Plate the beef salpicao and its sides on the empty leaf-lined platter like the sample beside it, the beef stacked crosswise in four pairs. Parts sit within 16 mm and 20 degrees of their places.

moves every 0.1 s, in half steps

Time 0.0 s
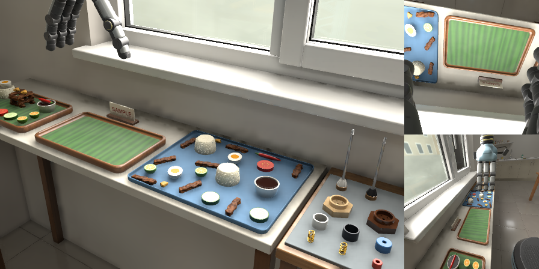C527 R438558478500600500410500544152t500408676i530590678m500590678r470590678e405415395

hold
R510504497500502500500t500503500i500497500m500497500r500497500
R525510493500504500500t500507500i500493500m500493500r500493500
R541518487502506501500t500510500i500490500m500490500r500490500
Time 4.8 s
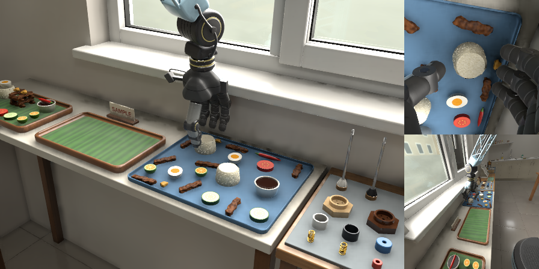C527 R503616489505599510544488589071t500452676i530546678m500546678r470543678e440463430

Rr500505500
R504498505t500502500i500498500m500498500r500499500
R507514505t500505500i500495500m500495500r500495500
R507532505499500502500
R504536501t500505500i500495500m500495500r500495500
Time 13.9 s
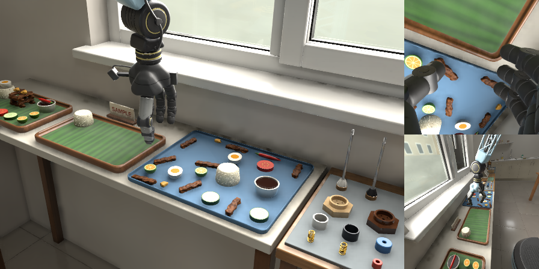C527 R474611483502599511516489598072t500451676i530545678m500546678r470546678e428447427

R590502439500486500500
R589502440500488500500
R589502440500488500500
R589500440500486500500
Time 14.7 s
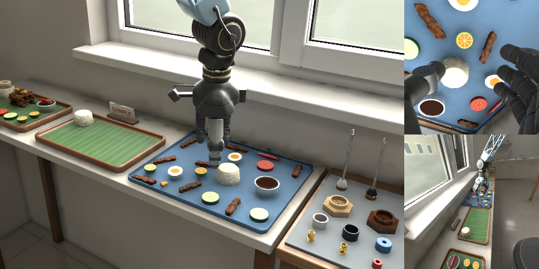C527 R510613458499599511496489599072t500451676i530545678m500546678r470546678e452454405

R546512469500494500500
R529514479
R513510492498498499500
hold
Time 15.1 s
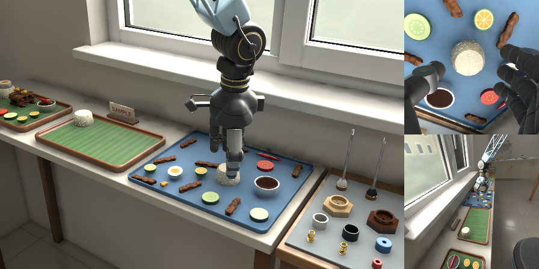C527 R518615453499599511493489599072t500451676i530545678m500546678r470546678e456458402

R500500500
hold
R500504500t500502500i500498500m500498500r500498500
R497528500t500505500i500495500m500495500r500495500
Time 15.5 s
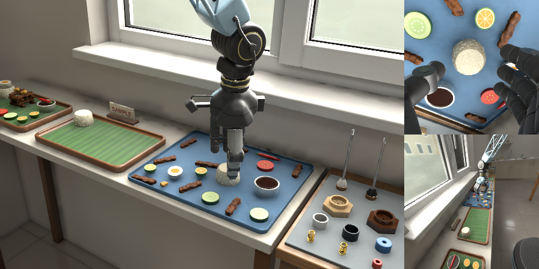C527 R518615453499599510493490599072t500451676i530545678m500546678r470546678e456459402

R497550498
R497548498t500505500i500495500m500495500r500495500
R500526500t500505500i500495500m500495500r500495500
R500510500t500505500i500495500m500495500r500495500
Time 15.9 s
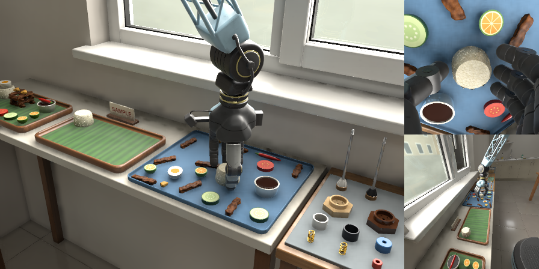C527 R517624453499599510493490599062t500456676i530540678m500541678r470541678e459464404

Rt500505500i500495500m500495500r500495500
Rt500505500i500494500m500494500r500494500
Rt500505500i500494500m500494500r500494500
Rt500501500i500494500m500499500r500494500
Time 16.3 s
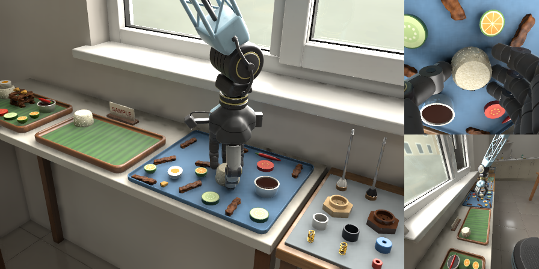C527 R517624453499599510493490599052t500461676i530533678m500536679r470534678e460464404

Ri500494500r500494500
Ri500494500r500494500
Ri500494500r500494500
Ri500494500r500494500
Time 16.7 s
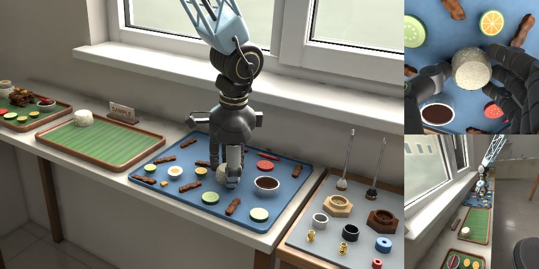C527 R517624453499599510493490599053t500461676i530526678m500537679r470527678e459464404

Ri500494500r500494500
Ri500494500r500494500
Ri500499500r500494500
Rr500494500
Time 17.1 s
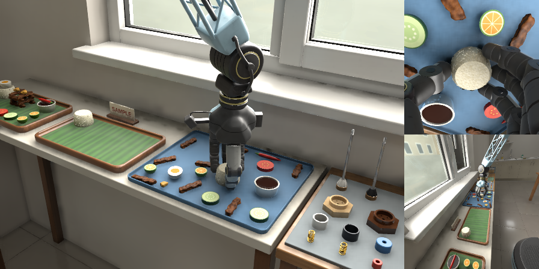C527 R517624453499599510493490599053t500460676i530522679m500536679r470520678e459464404

Rr500494499
Rr500494499
Rr500494500
hold
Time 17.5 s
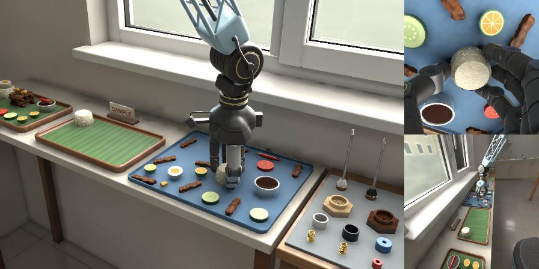C527 R517624453499599510493490599053t500460676i530523679m500536679r470515679e459464404

Rr500494500
Rr500493499
Rt500502499i500498499m500498499r500497498
Rt500505499i500496499m500497499r500497498
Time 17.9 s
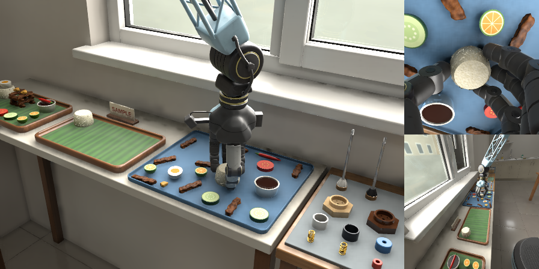C527 R517624453499599510493490599053t500460676i530522679m500536678r470512679e459464404

hold
Ri500498499r500498499
R500498500t500504499m500499500
R500494500
R500490500
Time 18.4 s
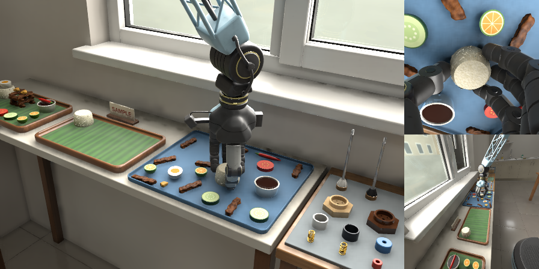C527 R517624453499599510493490599052t500460676i530522678m500535678r470513678e459464404

R497486500
R487478505
R475470512
R447470524500496500500
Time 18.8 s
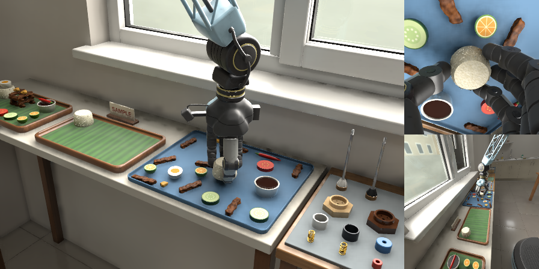C527 R516621454499599510493490599052t500460676i530522678m500535678r470513679e457460404

R423478536500490500500m500498500e458462524
R405488541500486500500t500505499e456466530
R403492544500482500500e459470530
R401494543500480500500e462476529
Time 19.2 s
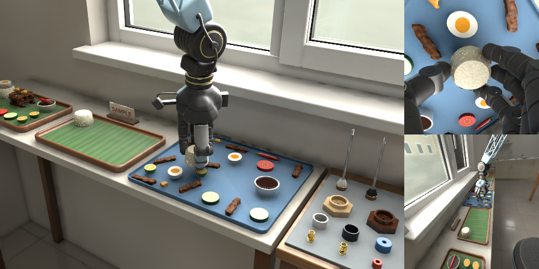C527 R497616462499599511483489598051t500460676i530522678m500535678r470513679e448453409

R400498544499478502500e461480531
R399498546499478502500
R402498546499478502500
R401498543500480500500
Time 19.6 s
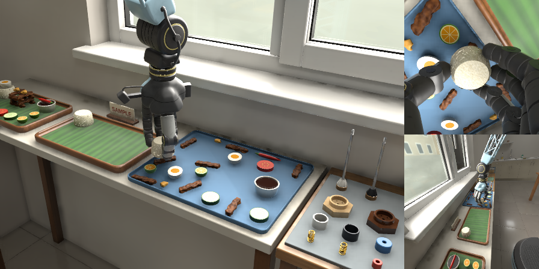C527 R476616471497599510468490594051t500461676i530522678m500535678r470513679e440449416

R400498544502480501500
R400496544502478501500
R401498543499478502500
R400498544499480502500
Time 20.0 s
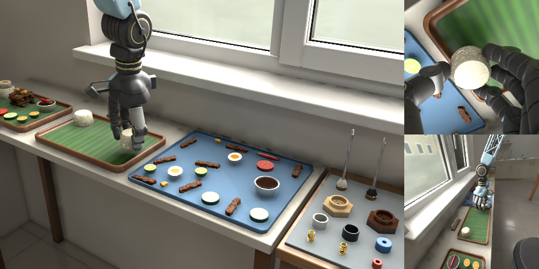C527 R455615481495599510454489588051t500461676i530522678m500535678r470513679e431446423

R400498544500480500500
R402498546500478500500
R400498544500478500500
R402498546500480500500
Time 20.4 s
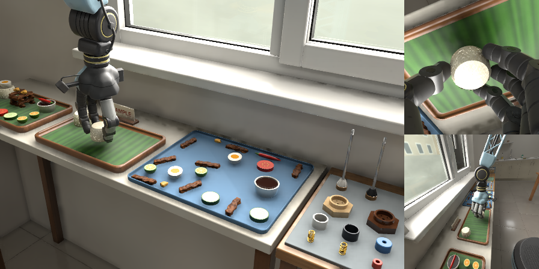C527 R433615490494599508441490580051t500461676i530522678m500535678r470513679e420445431

R401498543502480501500
R403500544502480501500
R407504542500480500500e445506540
R417510537500482500500
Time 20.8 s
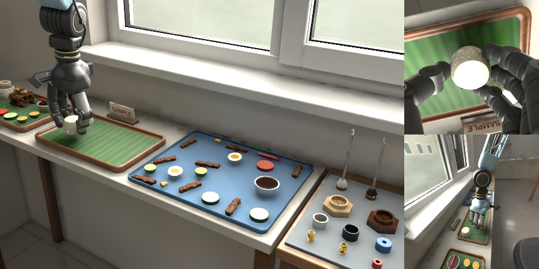C527 R413616499493599508430489570051t500461676i530522678m500535678r470513679e409445438

R433514529500486500500
R461518517
R481520509
R493514503502498501500
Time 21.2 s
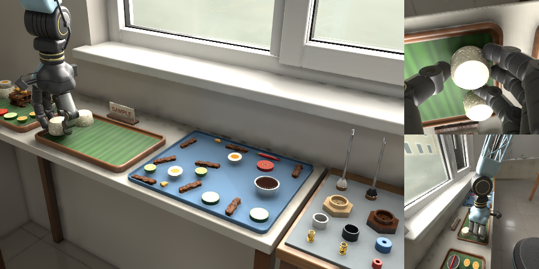C527 R403619504493599507426490566051t500461676i530522678m500535678r470513679e404448444

hold
hold
hold
R500506500498500499500t500503500i500498500r500498500
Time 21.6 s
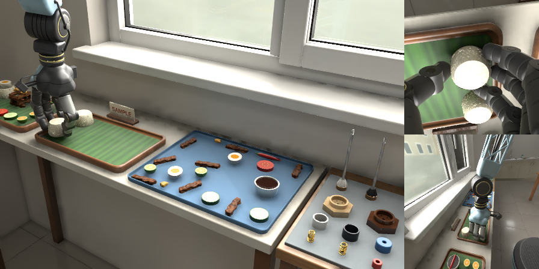C527 R403620504492599508425489565051t500461676i530522678m500535678r470513679e405449444

R501512498t500501500i500499500m500499500r500499500
R500510500t500499500i500501500m500501500r500501500
R500504500
Rt500499500i500501500m500502500r500501500
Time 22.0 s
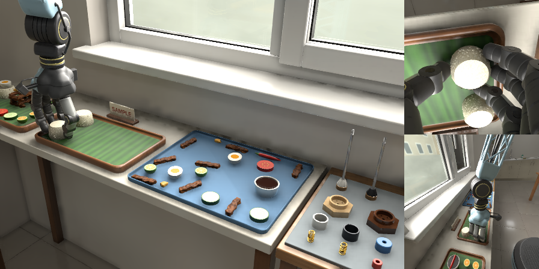C527 R403622504493599507425490565053t500459676i530523678m500536678r470514679e404450445

R498498499t500499500i500501500r500502500
R500496500t500497500i500504500m500504500r500504500
R501490498t500493500i500509500m500506500r500509500
R504474498t500490500i500515500m500509500r500514500
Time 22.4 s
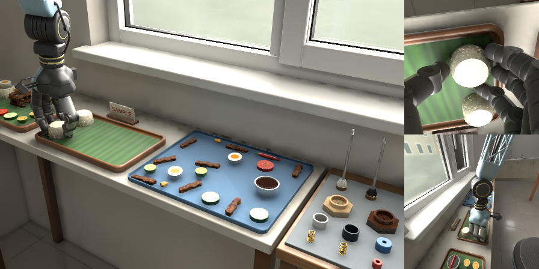C527 R403621504493599507425490565057t500458676i530525678m500538678r470516679e404449445

R512458494t500488500i500519500m500511500r500519499
R541454480500498500500t500492500m500508500r500518499
R570462466500496500500t500496500m500504500r500516500
R590476459497492500500t500499500m500499500r500512500
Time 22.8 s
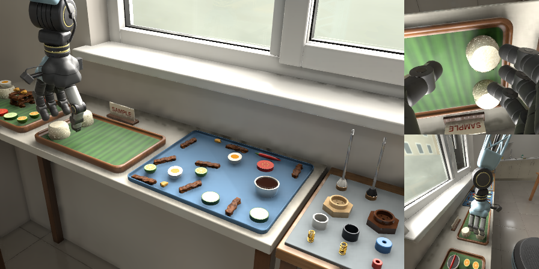C527 R408613501493600507424490564078t500447676i530544678m500549678r470536678e408443437

R597488456497490500500t500501500
R599496457498490499500t500502500m500497500
R600500456500490497500t500503500
R600502453500488497500t500504500
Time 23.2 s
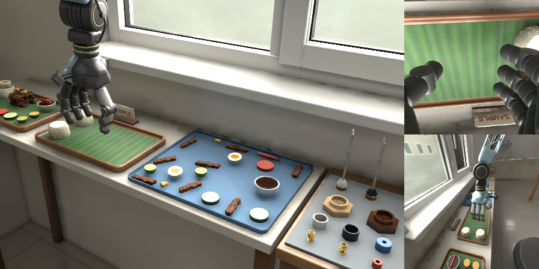C527 R429611492493600506420491559076t500448676i530545678m500547678r470545678e421443428

R600504453497488498500t500504500
R598504454497488498500
R598504454500490497500e547512465
R598502454500490497500
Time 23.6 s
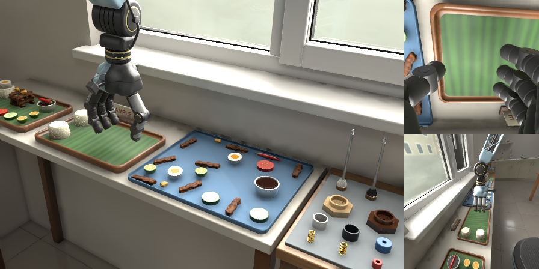C527 R452612481494600504414493551071t500452676i530545678m500546678r470545678e433445419

R600502453500488497500
R598504454498488496500
R597504453497490498500
R597502456500490497500
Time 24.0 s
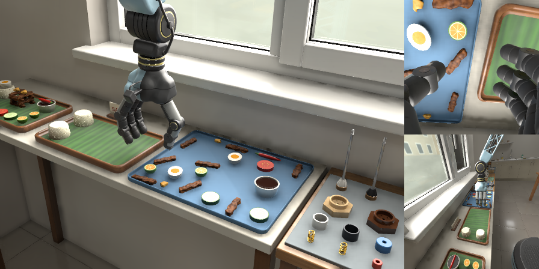C527 R473612471495600502410495544071t500452676i530545678m500546678r470545678e443449411

R600502456500488497500
R600504453500488497500
R598504454500490497500
R597504453500490497500
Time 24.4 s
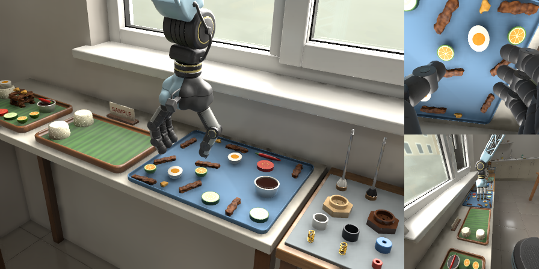C527 R492613463496600502407496537071t500452676i530545678m500546678r470545678e453454401

R598502454498488496500
R598502454498488496500
R597504456500488497500
R598506454500490497500
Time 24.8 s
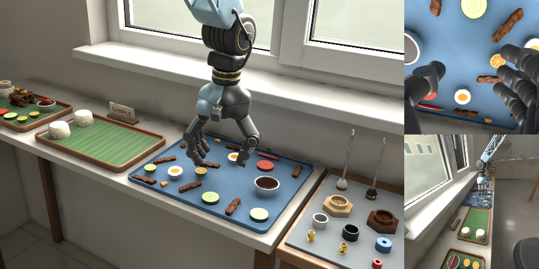C527 R515614452498600501404498527071t500452676i530545678m500546678r470545678e462461393

R596506455500490497500
R585506460500490497500
R573508466501492496500
R552514475500494497500
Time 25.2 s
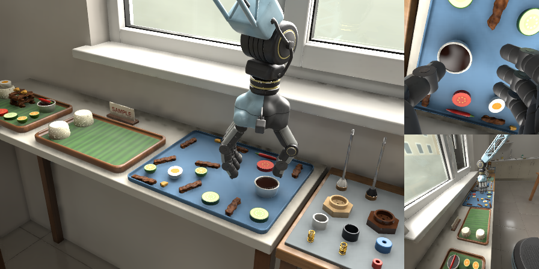C527 R534615443499600500402499521071t500452676i530545678m500546678r470545678e469469386

R532516486
R515512496
R506502499
hold
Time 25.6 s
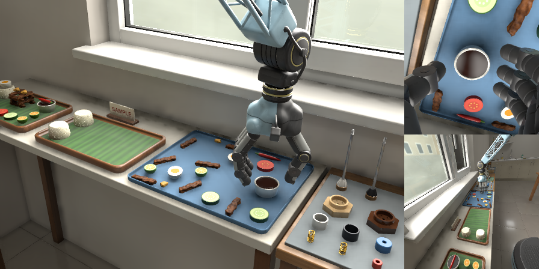C527 R538618441499600500402499519071t500452676i530545678m500546678r470545678e471473385

hold
R497522500t500502500i500498500m500498500r500498500
R496538502t500505500i500495500m500495500r500495500
R496538502m500495500
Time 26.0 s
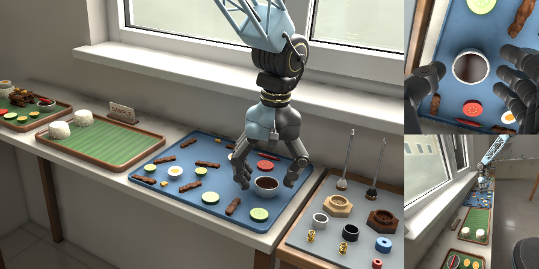C527 R538620441500600500402500519070t500452676i530545678m500545678r470545678e472475386

R500520500t500505500i500495500m500495500r500495500
Rt500505500i500495500m500495500r500495500
R500502500t500505500i500495500m500495500r500495500
Rt500505500i500494500m500495500r500495500
